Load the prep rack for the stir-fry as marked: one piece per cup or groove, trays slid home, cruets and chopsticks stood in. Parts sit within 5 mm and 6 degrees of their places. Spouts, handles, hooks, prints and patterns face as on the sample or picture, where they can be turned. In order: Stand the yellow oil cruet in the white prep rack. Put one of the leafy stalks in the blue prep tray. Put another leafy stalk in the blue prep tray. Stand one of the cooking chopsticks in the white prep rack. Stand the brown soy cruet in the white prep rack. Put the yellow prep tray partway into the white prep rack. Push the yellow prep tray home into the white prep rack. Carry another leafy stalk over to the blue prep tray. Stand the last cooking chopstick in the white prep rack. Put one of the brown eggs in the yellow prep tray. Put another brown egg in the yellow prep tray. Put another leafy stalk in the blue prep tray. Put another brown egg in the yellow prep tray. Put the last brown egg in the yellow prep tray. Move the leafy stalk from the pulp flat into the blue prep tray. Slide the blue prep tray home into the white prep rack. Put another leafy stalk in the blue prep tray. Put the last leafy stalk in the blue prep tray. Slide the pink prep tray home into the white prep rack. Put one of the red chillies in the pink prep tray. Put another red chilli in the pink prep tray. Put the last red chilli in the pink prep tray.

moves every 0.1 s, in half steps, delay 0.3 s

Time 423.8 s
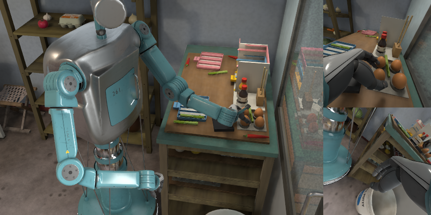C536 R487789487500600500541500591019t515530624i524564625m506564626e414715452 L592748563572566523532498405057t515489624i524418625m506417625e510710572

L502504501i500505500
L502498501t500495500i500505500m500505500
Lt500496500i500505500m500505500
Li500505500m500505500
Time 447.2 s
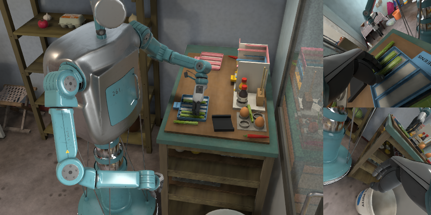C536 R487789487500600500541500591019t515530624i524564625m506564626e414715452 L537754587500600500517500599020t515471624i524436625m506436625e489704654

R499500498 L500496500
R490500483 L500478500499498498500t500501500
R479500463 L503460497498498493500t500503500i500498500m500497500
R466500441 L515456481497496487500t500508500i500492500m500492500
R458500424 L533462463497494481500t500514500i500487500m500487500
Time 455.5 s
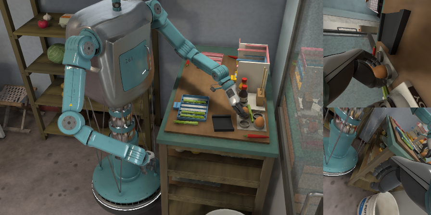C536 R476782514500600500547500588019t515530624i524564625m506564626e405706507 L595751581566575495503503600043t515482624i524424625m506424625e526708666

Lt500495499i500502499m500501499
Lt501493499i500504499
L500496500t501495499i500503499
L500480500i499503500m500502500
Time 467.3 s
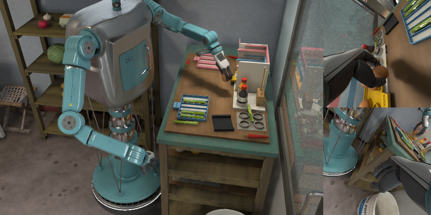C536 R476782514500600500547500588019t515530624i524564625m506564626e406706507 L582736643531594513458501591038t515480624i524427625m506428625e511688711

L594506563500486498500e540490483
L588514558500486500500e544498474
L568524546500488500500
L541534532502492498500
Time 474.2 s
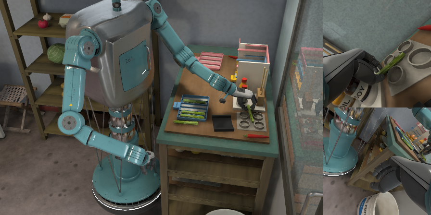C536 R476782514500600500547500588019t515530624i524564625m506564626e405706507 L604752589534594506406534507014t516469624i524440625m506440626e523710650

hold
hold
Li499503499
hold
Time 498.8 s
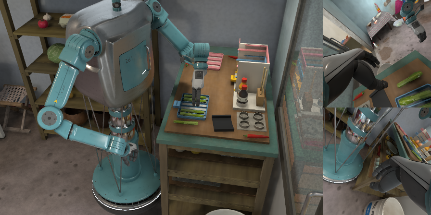C536 R456782528500600500547500588019t515530624i524564625m506564626e385700509 L534718562500600500508500600059t515490624i524416625m507416625e531704649

hold
hold
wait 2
B497508503
B492522507
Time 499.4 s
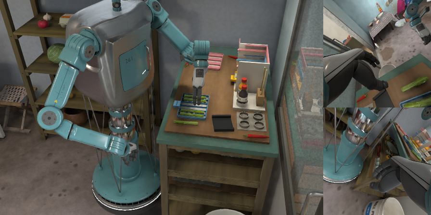C536 R456782528500600500547500588019t515530624i524564625m506564626e385700509 L534714559500600500507500600060t515491624i524416625m507416625e533702644

L503500505500500500500 B487536511
B483545514
B481548515
B483546514
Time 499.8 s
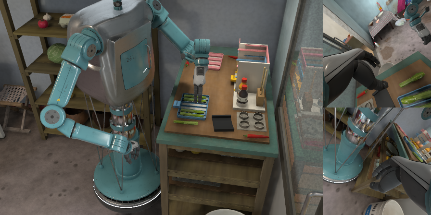C536 R458782534500600500546499589019t515530624i524564625m506564626e387700513 L536715566500600500505500600060t515491624i524416625m507416625e533703649

B486538512
B490525508
B496511503
hold
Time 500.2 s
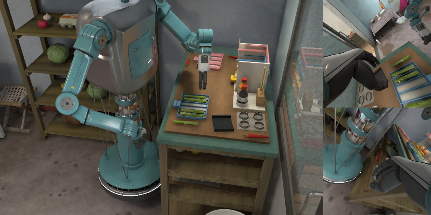C536 R467782558500600500542500591019t515530624i524564625m506564626e396700532 L543714593500600500501500600060t515491624i524416625m507416625e536702675

hold
L500500500
hold
hold
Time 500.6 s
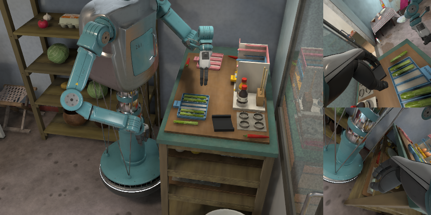C536 R468782562500600500541500591019t515530624i524564625m506564626e399700539 L544715599500600500500500600060t515491624i524416625m507416625e537702684

hold
hold
R500508500e501508498 L500510500e505506503
R500524500e503520495 L500526500e513518506
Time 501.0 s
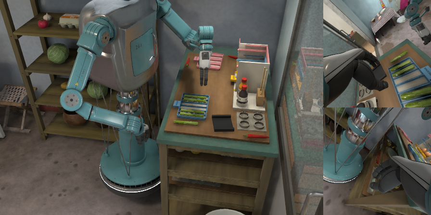C536 R468782562500600500541500591019t515530624i524564625m506564626e399700538 L544714599500600500500500600060t515491624i524416625m507416625e537702683

R500542500e504534493 L502542499e516530509
R500550500e505540495 L502550499e516538509
R500550500e505542495 L500552500e512540507
R500544500e504538493 L499544502e513538506
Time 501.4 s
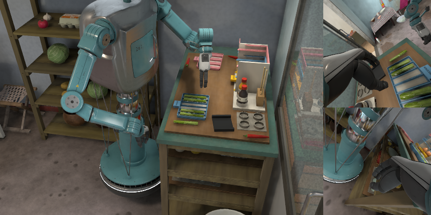C536 R468786562500600500541500591019t515530624i524564625m506564626e400702538 L544718599500600500500500600060t515491624i524416625m507416625e538704684

R500540500e505534491 L498538499e516536502
R500530500e501530488 L498528499e519532499
R502514501e499518487 Le519520499
hold
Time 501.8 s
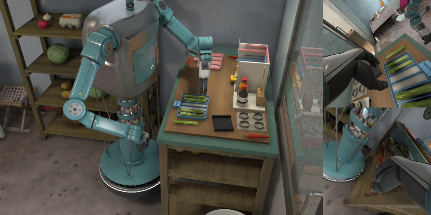C536 R468797562500600500541500591019t515530624i524564625m506564626e401711537 L544729599500600500500500600060t515491624i524416625m507416625e541713686

hold
hold
R500502500
L500504500
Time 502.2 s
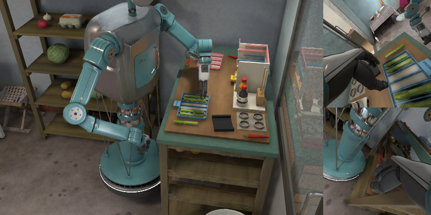C536 R468799562500600500541500591019t515530624i524564625m506564626e401715535 L544731599500600500500500600060t515491624i524416625m507416625e545717686

L484510504500502500500
L466518512500506500500
L441526517500510500500
L419530524500512500500
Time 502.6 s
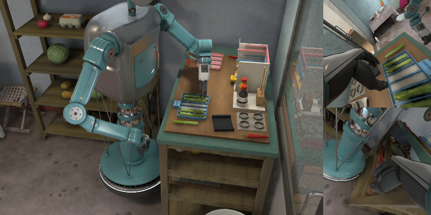C536 R468799562500600500541500591019t515530624i524564625m506564626e401715535 L544732599500600500500500600060t515491624i524416625m507416625e545717686

L403534528500514500500
L402534527500516500500
L419538524501516502500
L440544517501514502500
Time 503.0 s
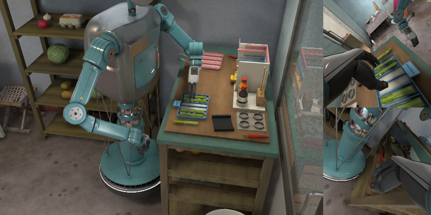C536 R468799562500600500541500591019t515530624i524564625m506564626e401715535 L530738603500600500508500600060t515491624i524416625m507416625e541721690

L464546509500510500500
L486542505
L499528502500502500500
hold
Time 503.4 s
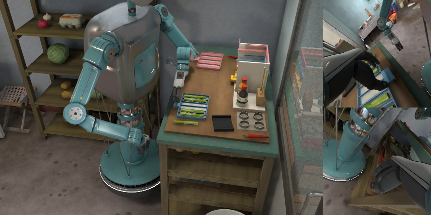C536 R468799562500600500541500591019t515530624i524564625m506564626e401715535 L514746608500600500519500598060t515491624i524416625m507416625e534726695

L500502500
hold
hold
hold
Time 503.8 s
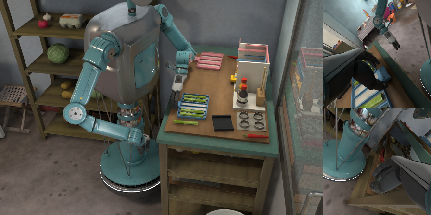C536 R468799562500600500541500591019t515530624i524564625m506564626e401715535 L513751608500600500520500598060t515491624i524416625m507416625e531728697

L501510498
L501522498
L500524500
L500520500
L500514500
hold
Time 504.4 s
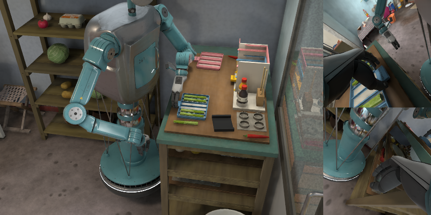C536 R468799562500600500541500591019t515530624i524564625m506564626e401715535 L513754608500600500520500598060t515491624i524416625m507416625e531728698

hold
Lt500495500i500503500m500502500
Lt500493500i500506500m500505500
hold
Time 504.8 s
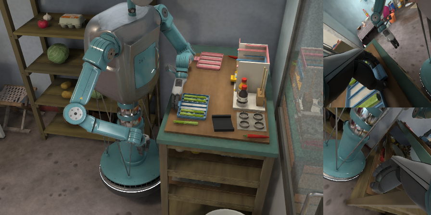C536 R468799562500600500541500591019t515530624i524564625m506564626e401715535 L513756608500600500520500598060t515491624i524416625m507416625e530728699

Lt500495500i500505500m500505500
Lt500496500i500505500m500504500
Li500505500m500504500
Lt500502500i500499500m500501500
Lt501487498i499505499m500505499
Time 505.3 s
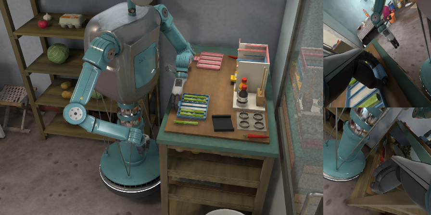C536 R468799562500600500541500591019t515530624i524564625m506564626e401715535 L513756608500600500520500598048t515485624i524422625m507421625e530728699

Lt502471493i499512498m499511497
Lt503460488i498519496m499517495
Lt503463488
Lt503463487i498521495m499520494
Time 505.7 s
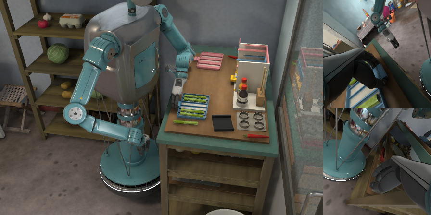C536 R468799562500600500541500591019t515530624i524564625m506564626e401715535 L513756608500600500520500598046t515484624i524423625m507423625e530728699

hold
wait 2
L500494500499500496500
L498490499498500491500
L496486501497500487500
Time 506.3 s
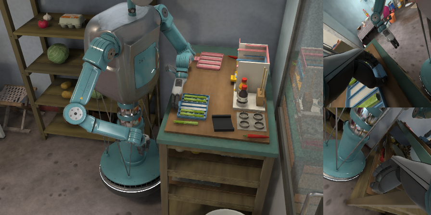C536 R468799562500600500541500591019t515530624i524564625m506564626e401715535 L513756608500600500520500598042t515481624i523424625m506423625e530728699

L496484501498500485500
L498486499497500487500
L500490500498500491500
L500494500500500494500
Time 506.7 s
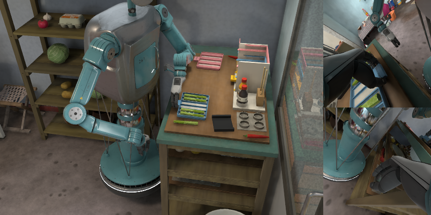C536 R468799562500600500541500591019t515530624i524564625m506564626e401715535 L513754608507600499520500598042t515481624i523424625m506423625e530729699

hold
L500498500
hold
hold
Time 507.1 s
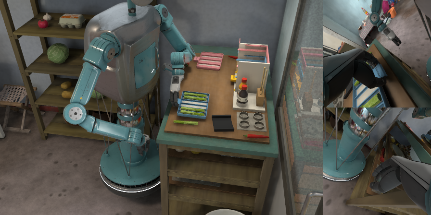C536 R468799562500600500541500591019t515530624i524564625m506564626e401715535 L513753608513599498520500598042t515481624i523424625m506424625e529729698

hold
L500496500497500495500
L500492500496500493500
L502478501
L508462500
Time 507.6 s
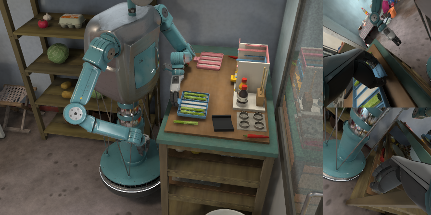C536 R468799562500600500541500591019t515530624i524564625m506564626e401715535 L513753608513599498520500598042t515481624i523424625m506424625e529729697

L517444498
L525430498
L530422498
L530420498
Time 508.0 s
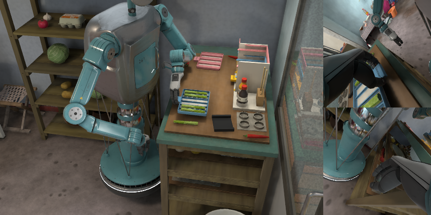C536 R468799562500600500541500591019t515530624i524564625m506564626e401715535 L514748608516599496520501598042t515481624i523424625m506424626e531728696

L532420498
L531420500
L533420501
L535420501e546446475
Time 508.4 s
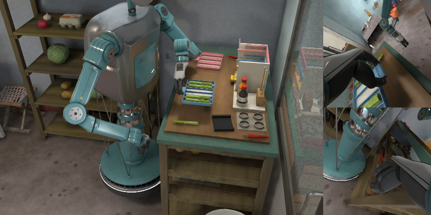C536 R468799562500600500541500591019t515530624i524564625m506564626e401715535 L520732607516599496520501598042t515481624i523424625m506424626e538723689

L539424502e551434487
L540430505e551434501
L538448506e541442515
L537468510e525462523
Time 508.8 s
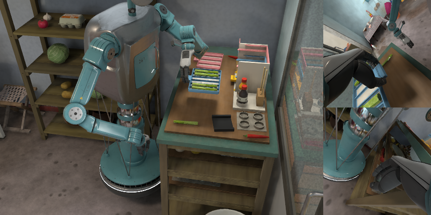C536 R468799562500600500541500591019t515530624i524564625m506564626e401715535 L527715607516599496520501598042t515481624i523424625m506424626e547714682

L534500520501502498500
L532524529
L533524546t502463488m500520493
L533512563
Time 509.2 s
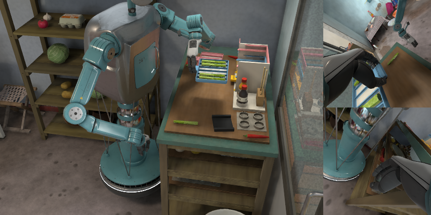C536 R468799562500600500541500591019t515530624i524564625m506564626e401715535 L535703609516599496520501598042t515481624i523424625m506424626e556701684

L528494574
L522480578
L520472578
L517470577
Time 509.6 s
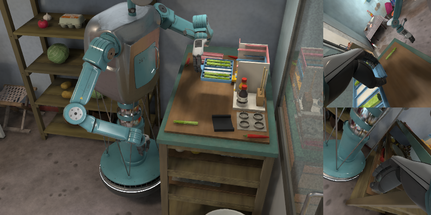C536 R468799562500600500541500591019t515530624i524564625m506564626e401715535 L542708619516599496521501598042t515481624i524424625m507424626e554703699

L514468578
L514466578e475470576
L512466578
L510466577500500500500
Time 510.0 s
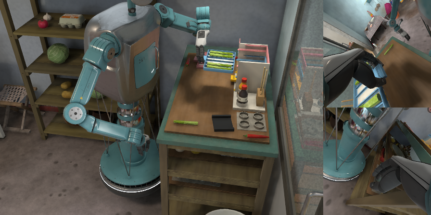C536 R468799562500600500541500591019t515530624i524564625m506564626e401715535 L547702636516599496521501598042t514481624i524424625m507424626e551698717

L508468577
L506476572e458494547
L506498562
L509522552
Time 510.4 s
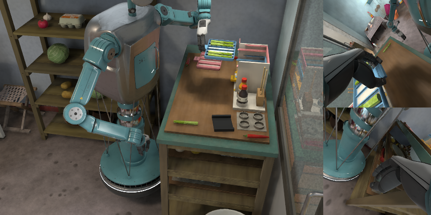C536 R468799562500600500541500591019t515530624i524564625m506564626e401715535 L549695653516599495521501598042t514481624i524424625m507424626e544690734

L509550542
L509572529e444570501
L506584518t504462487i498520496m499520492e438554508
L506586510e439548504
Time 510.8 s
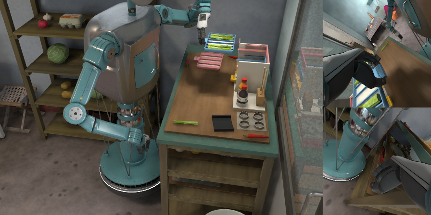C536 R468799562500600500541500591019t515530624i524564625m506564626e401715535 L551694666516599495521502598042t514481624i524424625m507424626e535695741

L505584503
L504580499
L503568497
L503552497
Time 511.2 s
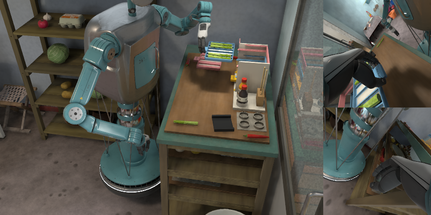C536 R468799562500600500541500591019t515530624i524564625m506564626e401715535 L552711671515599495521501598042t514481624i524424625m507424625e522708741

L507532496
L514514495
L511502497
hold
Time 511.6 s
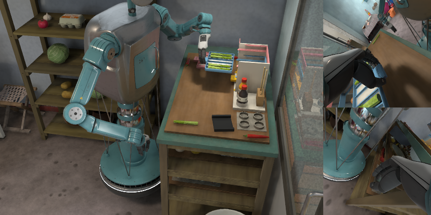C536 R468799562500600500541500591019t515530624i524564625m506564626e401715535 L553727671515599496521501598042t514481624i524424625m507424625e513715740

hold
hold
L512496495501496498500t505462487
L525496492501494498500
L538498491501496498500
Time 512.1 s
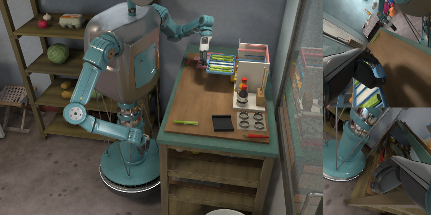C536 R468799562500600500541500591019t515530624i524564625m506564626e401715535 L555729670516599496521501598042t514481624i524424625m507424625e514715739

L542502491
L542504491
L542502491
L544500491e530496481
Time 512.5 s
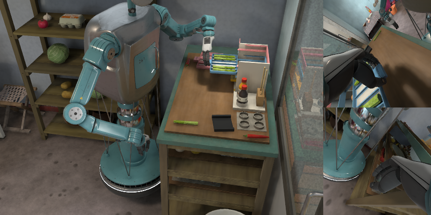C536 R468799562500600500541500591019t515530624i524564625m506564626e401715535 L560728669516599497518500598042t516481624i524424625m507424625e518714739

L548500490
L550500491
L552498491
L551498489
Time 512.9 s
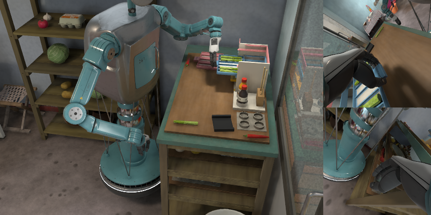C536 R468799562500600500541500591019t515530624i524564625m506564626e401715535 L570729667516599497518500598042t516481624i524424625m507424625e525713736

L551498489
L551498489
L548498490
L544498491
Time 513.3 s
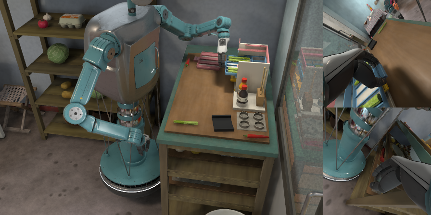C536 R468799562500600500541500591019t515530624i524564625m506564626e401715535 L581729665516599497518500598042t516481624i524424625m507424625e532711731

L539498492
L529500493
L518500494
L509500498
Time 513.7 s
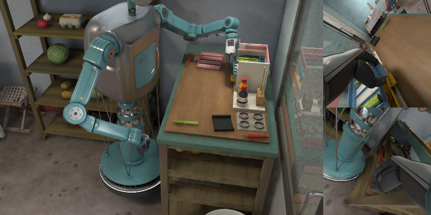C536 R468799562500600500541500591019t515530624i524564625m506564626e401715535 L591729662516599497518500598042t515481624i524424625m507424625e539709725

hold
hold
Lt503471492i498515497m499516494
L500498500500500500500t501490499i499505500m499506499
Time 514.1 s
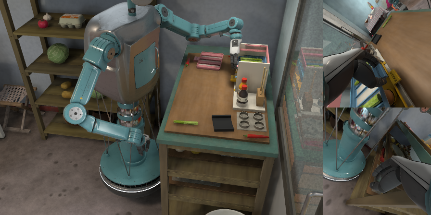C536 R468799562500600500541500591019t515530624i524564625m506564626e401715535 L596730661516599497518500598042t515481624i524424625m507424625e542708722

Lt500501500i500499500m500499500
Lt500501500
Lt500501500i500498500m500498500
Lt500501500i500498500m500498500
L500500500t500505500i500494500m500494500
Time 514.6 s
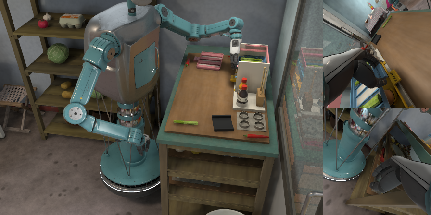C536 R468799562500600500541500591019t515530624i524564625m506564626e401715535 L596729661516599497519500598046t515484625i524423625m507423626e542708722

Lt500510499i500491500m500492500
Lt500507500i500494500m500494500
Lt500503500i500498500m499498500
L500496500t500495500i500504500m499504500
L500478500t500489500i500509500m500510500
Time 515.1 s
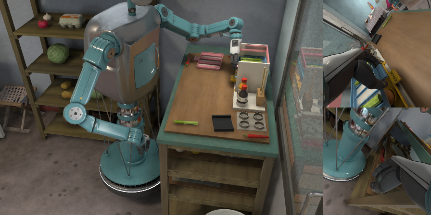C536 R468799562500600500541500591019t515530624i524564625m506564626e401715535 L596729661516599497518500598060t515491624i524415625m507416626e542708722

L503456505500498500500t500488500i500512500m500512500
L515430521500490500500t500489500i500512500m500513500
L528412534500484500500t500490500i500510500m500506500
L542412551500478500500t500498500i500505500m500506500
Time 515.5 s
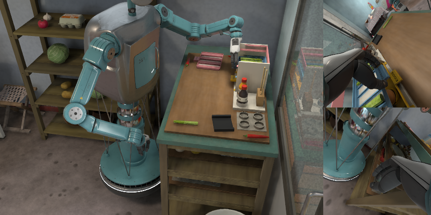C536 R468799562500600500541500591019t515530624i524564625m506564626e401715535 L596726661516599497518500598050t515486624i524420625m507421626e542707722

L556422563499472502500t500497500i500503500
L565442573499470502500m500502500
L571462583502470501500t500492498i499505499m500504498
L571486590502468501500t500499500i500501500m500501500
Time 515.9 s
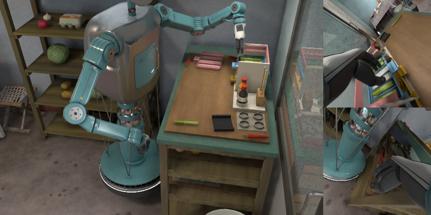C536 R468799562500600500541500591019t515530624i524564625m506564626e401715535 L603708670516599499505501600031t515477624i524431625m506431626e547699724

L571508590500468500500t500499500m500499500
L566538584500468500500
L560562576501468498500i500499500m500499500
L551584565502468499500i500499500
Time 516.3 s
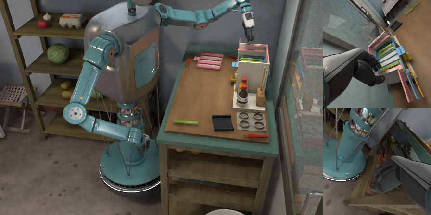C536 R468799562500600500541500591019t515530624i524564625m506564626e401715535 L618702689514599502481500598024t515473624i524434625m506434625e551689726

L541600555502470501500
L536608545502470501500
L531612539501472498500
L528612536501472498500
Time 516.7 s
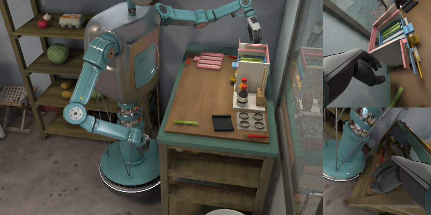C536 R468799562500600500541500591019t515530624i524564625m506564626e401715535 L630716704513599505459500591026t515474624i524433625m506432625e550689727

L525608531502474501500
L516586519502482501500
L509560506502490499500
L503532503
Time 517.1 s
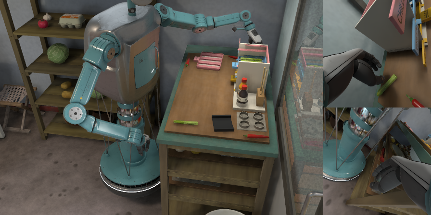C536 R468799562500600500541500591019t515530624i524564625m506564626e401715535 L637739713511599508440501580026t515474624i524432625m506432625e549694724

L502510501501498498500
L501502498
hold
hold
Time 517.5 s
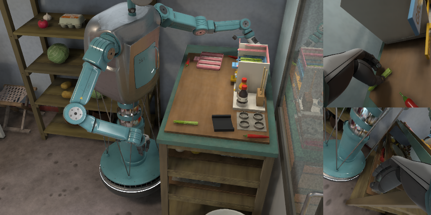C536 R468799562500600500541500591019t515530624i524564625m506564626e401715535 L638750715511599509435500576026t515474624i524432625m506432625e550697721

hold
L498514499
L498528499499500502500
L500532500
L502526501t500498500i500502500m500503500
